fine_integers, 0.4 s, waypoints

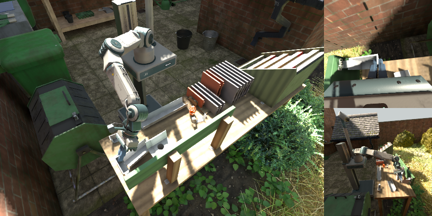R 637 -509 243, 17 -59 -79, -97 3 -23, 3. Base. Camera 1015 -571 965, -52 40 -75, 60 80 1
63732,-50947,24324,18246,-20250,8506,274,0,0,0

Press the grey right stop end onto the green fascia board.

63741,-50985,21619,18235,-20167,8431,0,-15,0,8
